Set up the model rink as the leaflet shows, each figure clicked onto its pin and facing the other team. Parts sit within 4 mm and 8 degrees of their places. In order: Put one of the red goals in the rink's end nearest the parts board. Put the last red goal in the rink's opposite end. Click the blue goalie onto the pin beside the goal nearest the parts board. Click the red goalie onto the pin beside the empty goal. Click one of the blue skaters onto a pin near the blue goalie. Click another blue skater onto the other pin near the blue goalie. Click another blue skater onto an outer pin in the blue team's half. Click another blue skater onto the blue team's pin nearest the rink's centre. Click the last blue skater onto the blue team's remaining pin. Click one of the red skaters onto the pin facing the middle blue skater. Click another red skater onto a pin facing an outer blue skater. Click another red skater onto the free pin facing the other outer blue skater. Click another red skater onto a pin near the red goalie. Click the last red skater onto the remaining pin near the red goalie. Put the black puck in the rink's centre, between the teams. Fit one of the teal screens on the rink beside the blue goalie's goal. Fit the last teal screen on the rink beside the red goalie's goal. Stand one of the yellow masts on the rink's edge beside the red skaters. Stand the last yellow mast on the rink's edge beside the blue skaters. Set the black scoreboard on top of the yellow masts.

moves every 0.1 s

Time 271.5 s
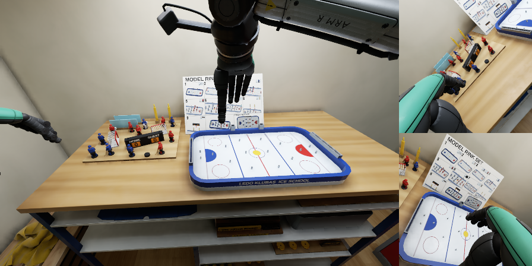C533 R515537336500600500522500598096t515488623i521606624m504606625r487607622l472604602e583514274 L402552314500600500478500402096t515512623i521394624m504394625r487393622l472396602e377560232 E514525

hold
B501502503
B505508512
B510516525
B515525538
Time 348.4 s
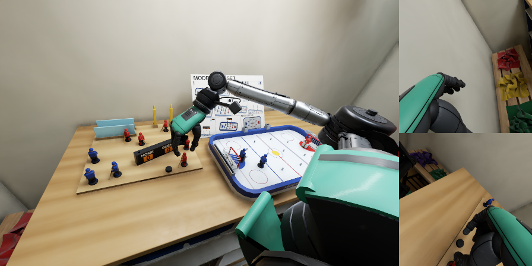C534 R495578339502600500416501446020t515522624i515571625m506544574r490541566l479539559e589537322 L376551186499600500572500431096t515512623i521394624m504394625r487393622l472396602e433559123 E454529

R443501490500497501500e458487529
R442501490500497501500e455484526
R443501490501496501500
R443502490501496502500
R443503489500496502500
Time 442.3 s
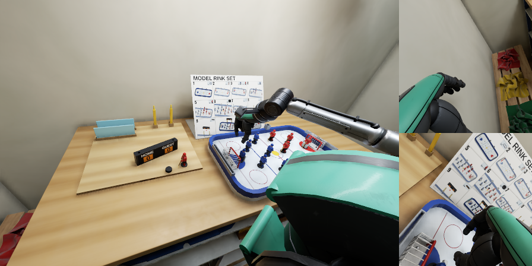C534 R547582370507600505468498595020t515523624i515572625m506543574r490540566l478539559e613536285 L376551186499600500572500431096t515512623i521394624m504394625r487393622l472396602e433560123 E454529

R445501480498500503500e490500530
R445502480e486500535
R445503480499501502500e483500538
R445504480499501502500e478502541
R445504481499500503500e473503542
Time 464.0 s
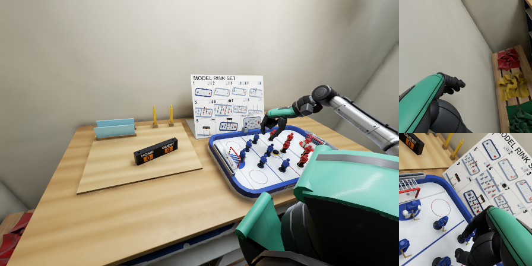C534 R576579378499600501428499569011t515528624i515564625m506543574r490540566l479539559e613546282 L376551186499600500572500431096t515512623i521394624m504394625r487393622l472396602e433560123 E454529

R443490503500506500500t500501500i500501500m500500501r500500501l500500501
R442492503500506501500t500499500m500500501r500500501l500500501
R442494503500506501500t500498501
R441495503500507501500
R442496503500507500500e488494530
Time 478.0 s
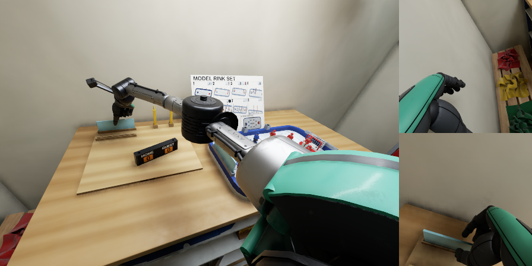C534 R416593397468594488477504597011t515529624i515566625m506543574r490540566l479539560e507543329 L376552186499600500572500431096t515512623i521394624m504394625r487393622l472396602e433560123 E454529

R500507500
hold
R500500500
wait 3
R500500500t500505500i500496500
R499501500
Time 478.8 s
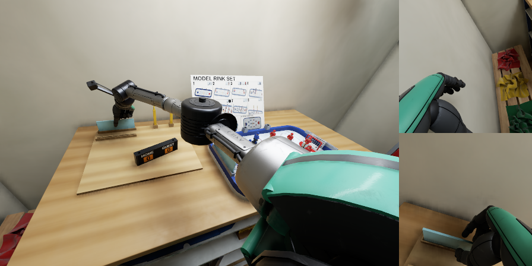C534 R416594397467594489478504597010t515529624i515565625m506543574r490540566l479539560e506544328 L376552186499600500572500431096t515512623i521394624m504394625r487393622l472396602e433560123 E454529

Rt500505500i500496500
Rt500505500i500495500
Rt500504500
Rt500505500i501495500
Rt500505500i501495500
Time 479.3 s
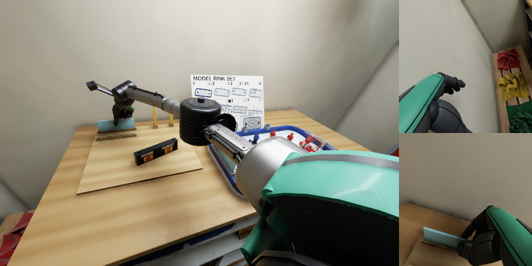C534 R415595397467594489478504597000t515537625i516558625m506543574r490540566l479539560e506544328 L376552186499600500572500431096t515512623i521394624m504394625r487393622l472396602e433560123 E454529

Rt500505500i501495500
Rt500505500i500495500
Rt500503499i500496499
R501498500t501507497i501492497m500500498r500500498l500501499
R500495500t501512495i502489495m500500497r500500497l501500497
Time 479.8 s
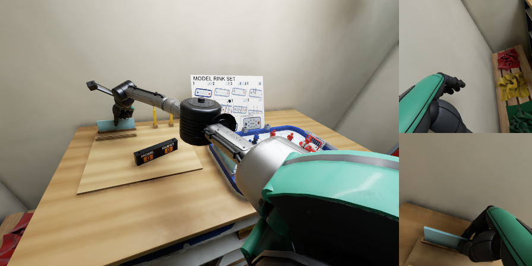C534 R415594397468594489478504597000t515539625i516555626m506543574r490540566l479539559e506544328 L376552186499600500572500431096t515512623i521394624m504394625r487393622l472396602e433560123 E454529

R500488500m500500497
R501479500t501513496i502489496m500500497r500500497l501500497e503487502
R506468500i502488496m500500497r500500497
R515460500500502500500m500500497l500500498
R532466500500506500500m500500497r500500497l500500498
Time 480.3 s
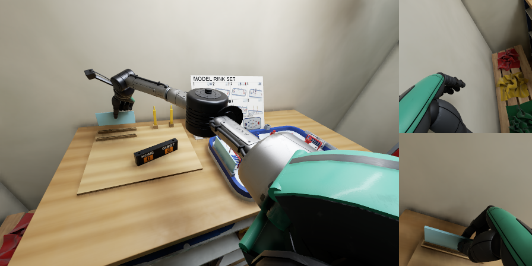C534 R418583397467594489479504598000t515541624i516555626m506544569r490540561l479539555e511538331 L376552187500600500572500431096t515512623i521394624m504394625r487393622l472396602e433560123 E454529

R548476500500509500500
R558486500499510500500m500500497r500501497l500501498
R561489500499510500500e562492510
R560492499499511500500m500500497r500501498l500501498e557494505
R560494499499511500500e555495500
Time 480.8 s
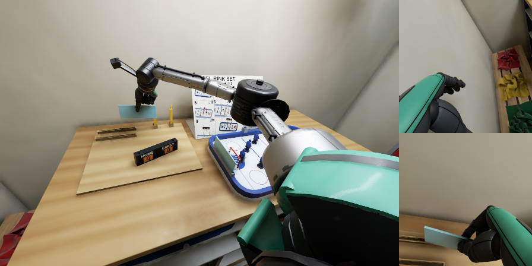C534 R445574397466594495496504600000t515541625i516555626m506544565r490541558l478540552e540533338 L376552186500600500572500431096t515512623i521394624m504394625r487393622l472396602e433560123 E454529

R560495499499511500500
R561496500500511499500m500501498r500501499l500501499
R561497500500511499500
R560497500499511500500
R560497499499511500500r499501499
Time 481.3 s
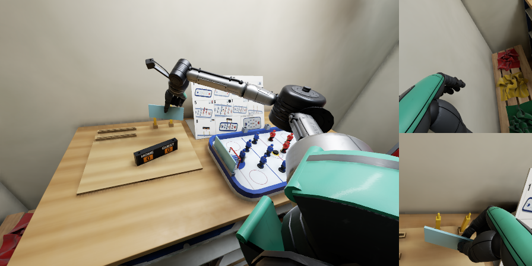C534 R475572397465594502516504599000t515541625i516555626m506545562r490542556l478541551e565534334 L376552186499600500572500431096t515512623i521394624m504394625r487393622l472396602e433560123 E454529

R560497500500511500500
R561498500500511499500
R557499500499510499500
R536499500499506500500
R514499500
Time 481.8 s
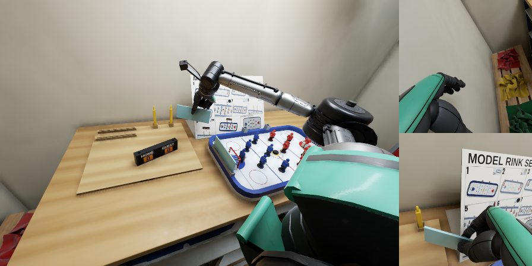C534 R502572398465594507532504595000t515541625i516555626m506545562r489543556l478541551e583536325 L376552186499600500572500431096t515512623i521394624m504394625r487393622l472396602e433560123 E454529

hold
R499500500500500499500
hold
R504500500500501500500
R524500500500505500500
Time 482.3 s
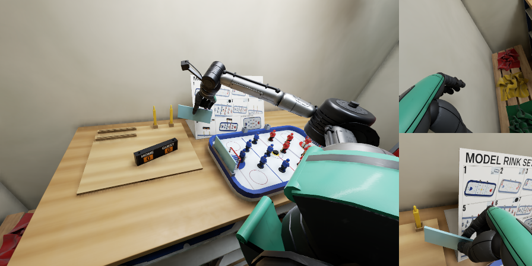C534 R503572398466594507533504594000t515541625i516555626m506545562r489543556l478541551e584536325 L376552186499600500572500431096t515512623i521394624m504394625r487393622l472396602e433560123 E454529

R546499500500509500500
R559498499500511500500
R560498499500511500500
R560499499500511500500e526508474
R559500500500511500500e523509474
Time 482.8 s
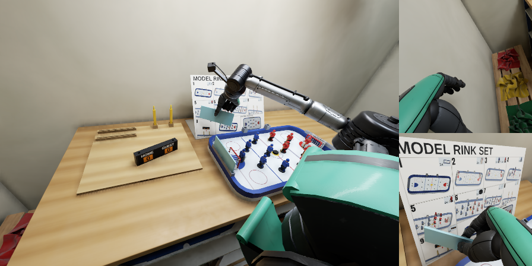C534 R530571398468594514549504587000t515541625i516555626m506545562r489543556l478541551e597539313 L376551186499600500572500431096t515512623i521394624m504394625r487393622l472396602e433560123 E454529

R559500499500511500500e520509474
R559499499500511500500
R560500499499511499500
R560500500499511499500
R559500500500511500500
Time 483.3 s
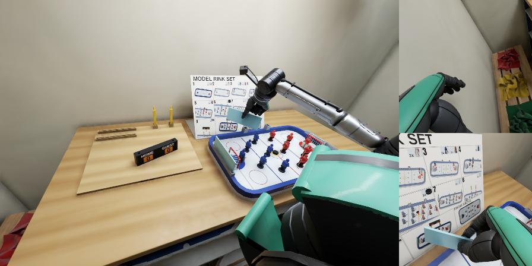C534 R560572398471594519565505576000t515541625i516555626m506545562r489543556l478541551e606542301 L376552187499600500572500431096t515512623i521394624m504394625r487393622l472396602e433560123 E454529

R559500500500511500500e510507479
R559499499500511500500
R559499499500511499500
R559499499500511499500
R559499500500511500500
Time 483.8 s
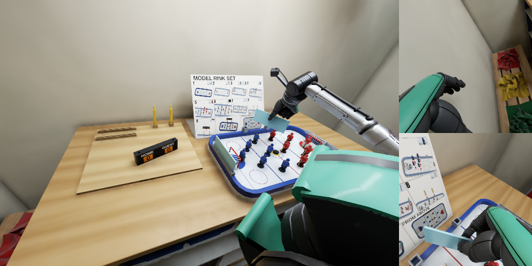C534 R591571398475594524578505562000t515541625i516555626m506545562r489543556l478541551e611544291 L376551186499600500572500431096t515512623i521394624m504394625r487393622l472396602e433560123 E454529

R559499500501511500500
R559500500501511499500e502502494
R559500499500511499500e500504499
R559499499500511500500e499502503
R559500500500512500500e498499505
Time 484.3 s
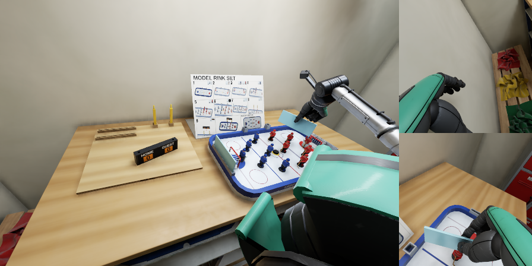C534 R622571398479594528588505546000t515541625i516555626m506545562r489543556l478541551e611544289 L376551186500600500572500431096t515512623i521394624m504394625r487393622l472396602e433559123 E454529

R558499500500512499500
R558502500500511499500t502512496r500501500
R558504500501511499500
R553509500501510500500
R545514500500509499500
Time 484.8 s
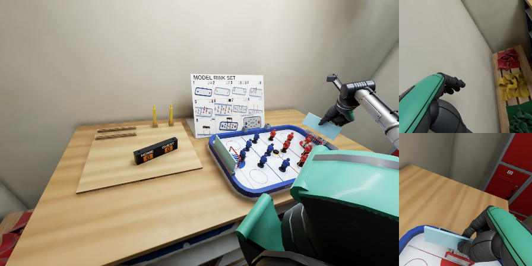C534 R651573399485594532596506529000t515541625i516555626m506545562r490543556l478541551e609542295 L376551186499600500572500431096t515512623i521394624m504394625r487393622l472396602e432559123 E454529

R531518500500506499500
R518517501500504499500
R507511501
hold
hold
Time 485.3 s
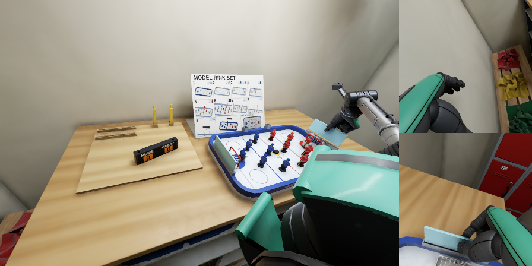C534 R661580399487594533597505523000t515541625i516555626m506545562r490543556l478541551e607542300 L376551186499600500572500431096t515512623i521394624m504394625r487393622l472396602e433559123 E454529

hold
R498502500501501496500
R496505500502501492500
R496506500
R498505500
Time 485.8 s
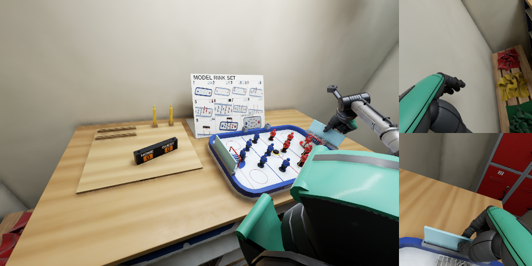C534 R660581399495594534598498522000t515541625i516555626m506545562r490543556l478541551e609543296 L376551186499600500572500431096t515512623i521394624m504394625r487393622l472396602e433559123 E454529

R500504500
R500504500
R500506500
R500507500
R500507500
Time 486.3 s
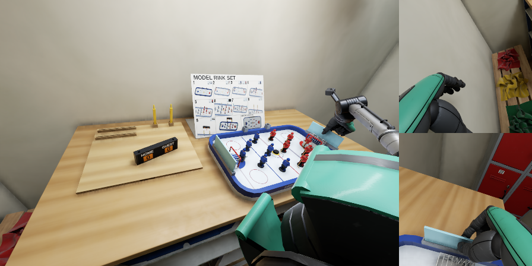C534 R660584399494594534598498521000t515541625i516555626m506545562r490543556l478541551e608543296 L376551186499600500572500431096t515512623i521394624m504394625r487393622l472396602e433559123 E454529

R500505500
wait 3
Rt501506498i501494498
R500499500t501500500i500499500
Rt500499500i500501500
Rt500499500i500502500
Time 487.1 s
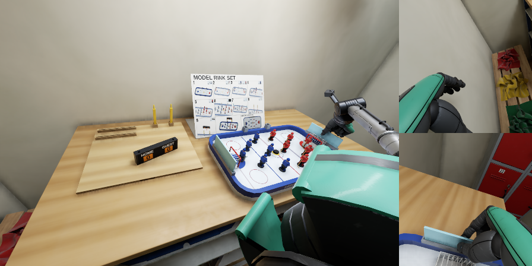C534 R660585399494594534598498522000t515539625i516556626m506545562r490543556l478541551e608544296 L376551186499600500572500431096t515512623i521394624m504394625r487393622l472396602e433559123 E454529

Rt500498500i500502500
Rt500498500i499503500
Rt500492499i499508499m500499504r500498503l500499503
Rt500487499i499512499r500499503
Rt500489500i499509500m500499508r500498506l501498506
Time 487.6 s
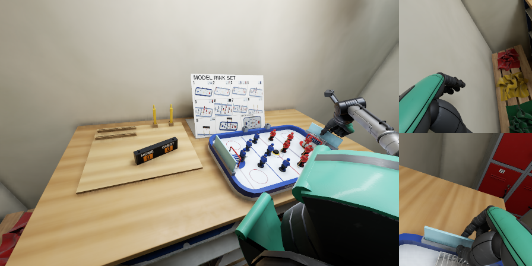C534 R660585399494594534598498522007t515532624i515563625m506544565r490542558l478541553e608544296 L376551186499600500572500431096t515512623i521394624m504394625r487393622l472396602e433559123 E454529

R500497500m500500504r500500504
R499488500500500499500i500501500r500499503l500500503
R496477500m500500502r500500502l500500502
R489463501499498500500r500500502
R480454502499495500500m500500502r500500502l501500502
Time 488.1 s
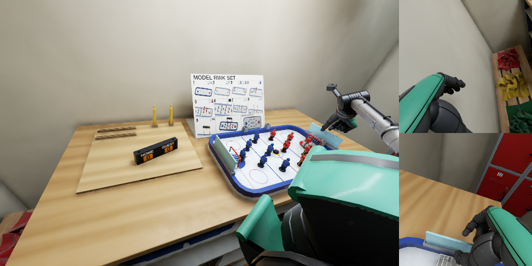C534 R658577399495594534597497522016t515525625i515569625m506543571r490541563l478539558e609542296 L376551186499600500572500431096t515512623i521394624m504394625r487393622l472396602e432559123 E454529

R467451505498491500500m500500502r500500502
R457455506498489499500m500500502l501500501
R448462507497487499500m500500502r500499501e499498502
R444469507497485499500m500500502r500499501
R440475508497484499500
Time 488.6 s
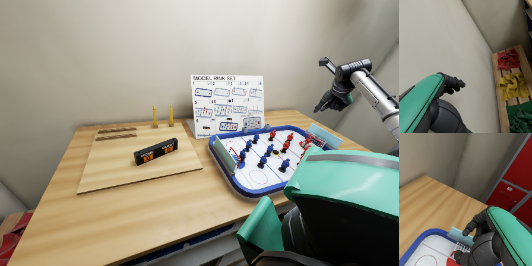C534 R636556402490595529591497541016t515525625i515569625m507543573r490540566l479539560e609539297 L376551186499600500572500431096t515512623i521394624m504394625r487393622l472396602e433560123 E454529

R438481508497483499500
R435484509497483498500
R435487509497483498500
R435490508497483498500
R435492508497483499500
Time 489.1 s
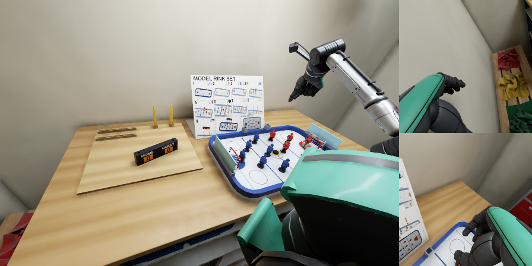C534 R603548405487597521575496566016t515525625i515569625m507543574r490540566l479539560e606537302 L376552186499600500572500431096t515512623i521394624m504394625r487393622l472396602e433560123 E454529

R435494508497483498500
R435496508497483498500
R434497508498483498500
R434498508498483497500
R434499508499483497500
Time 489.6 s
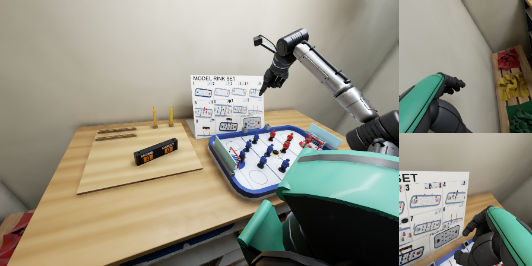C534 R569546408487598512552496586016t515525625i515569625m507543574r490540566l479539560e599536312 L376552186499600500572500431096t515512623i521394624m504394625r487393622l472396602e433560123 E454529

R434500508499483497500
R434500508499483497500
R435499508499483497500
R435499508499483497500
R434500508499483497500
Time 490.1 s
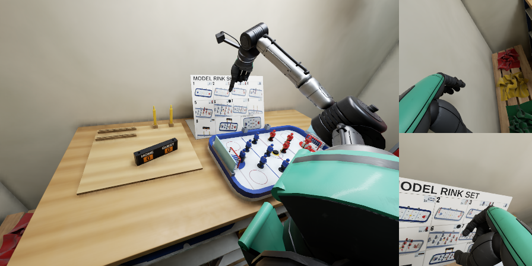C534 R536546412490599507524496597016t515525625i515569625m507543574r490540566l479539560e585535324 L376552186499600500572500431096t515512623i521394624m504394625r487393622l472396602e433560123 E454529

R434500508500483497500e465495522
R434500507500483497500e464492519
R435498507501483497500e461493517
R435501507501483497500
R434503507501483497500
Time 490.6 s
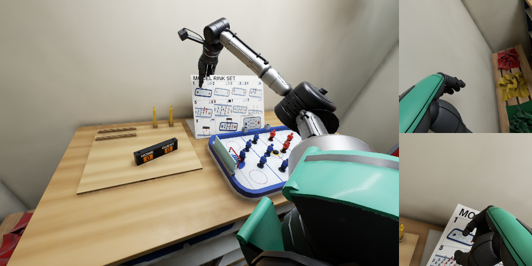C534 R503546415494600504493496600016t515525625i515569625m507543574r490540566l479539560e564532334 L376551186499600500572500431096t515512623i521394624m504394625r487393622l472396602e433560123 E454529

R436510507501483497500
R443524506501485498500
R453538505501488498500
R469548504501492499500
R482550502501495500500
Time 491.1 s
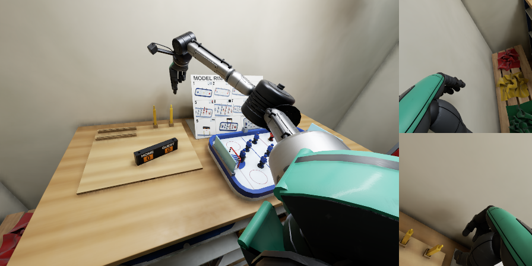C534 R476559418498600504470496595016t515525625i515569625m507543574r490540566l479539560e546535338 L376551186499600500572500431096t515512623i521394624m504394625r487393622l472396602e433560123 E454529

R493543501e504513500
R498531500
R501516500
R501506500500500500500
hold
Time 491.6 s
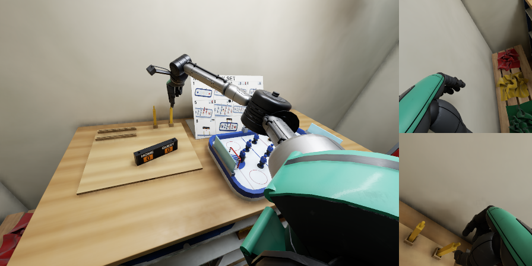C534 R474573418498600504468495595016t515525625i515569625m507543574r490540566l479539560e547539338 L376551186499600500572500431096t515512623i521394624m504394625r487393622l472396602e433560123 E454529

hold
R500513500
R500525499
R501529499
R500521500
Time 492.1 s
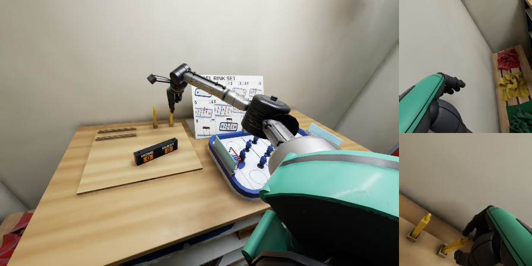C534 R474582418498600504468495595016t515525625i515569625m507543574r490540566l479539560e548542338 L376551186499600500572500431096t515512623i521394624m504394625r487393622l472396602e433560123 E454529

R500511500
R500504500
hold
hold
R500500500t500506500i500496500
R500501500
